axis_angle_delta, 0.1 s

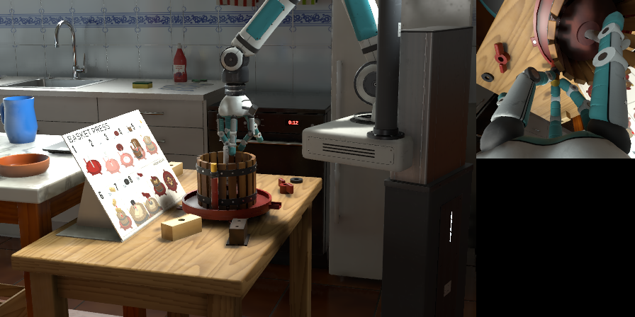R 424 159 172, -1 1 -100, 97 25 -1, 10, tips 0 -13 146, 99 -32 141, 7 10 147, -8 11 146, -100 -32 140. Base. Camera -782 1650 578, 61 -76 -23, -78 -62 -2

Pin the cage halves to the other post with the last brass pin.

position: 0.0 0.0 -0.4; gripper: 0.0; thumb: 0.0 1.6 -1.0; index: 0.2 0.0 -0.1; middle: -0.8 -1.3 -0.9; ring: 0.8 -1.2 -0.8; little: 0.0 0.0 0.0
